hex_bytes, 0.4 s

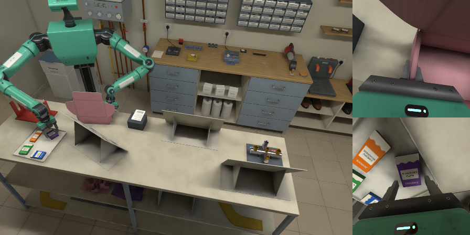R -845 1272 1121, 8 99 -8, 62 1 79, 73. L -464 1284 1318, -2 91 -42, -100 0 3, 9. Base. Camera 1308, 3 70 72, 100 -4 0

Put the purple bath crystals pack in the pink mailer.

81580189D80080080056C800800800800800800F60800800800
